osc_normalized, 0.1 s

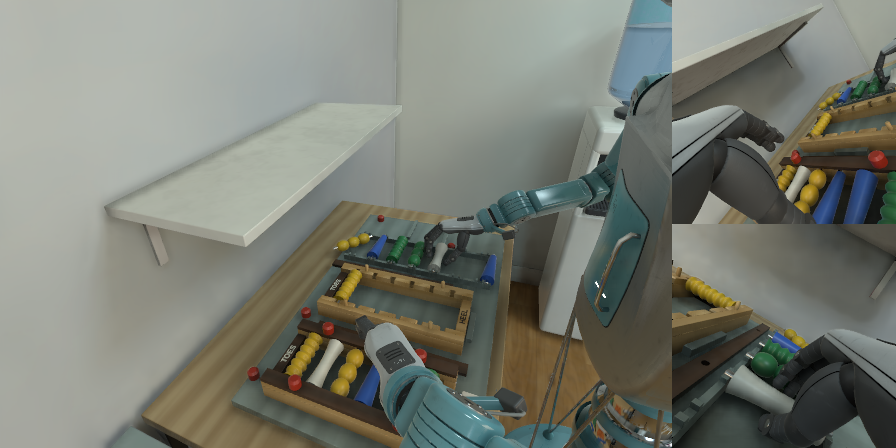R 433 -193 43, 33 29 -90, 94 0 34, 30, tips 15 24 124, 21 69 125, 4 69 125. L 420 283 170, 20 -39 -90, -70 59 -41, 96, tips 15 12 123, 21 -106 124, 4 -106 125. Base. Camera 315 623 618, 39 -77 -50, -91 -42 -6

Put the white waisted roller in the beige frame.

[-0.002, 0.001, 0.000, 0.000, 0.000, 0.000, 0.40, 0.000, 0.009, 0.000, 0.000, -0.013, 0.000, 0.000, -0.006, 0.000, 0.000, 0.000, 0.000, 0.000, 0.000, 0.000, -1.00, 0.000, 0.000, 0.000, 0.000, 0.000, 0.000, 0.000, 0.000, 0.000, 0.000, 0.000, 0.000]
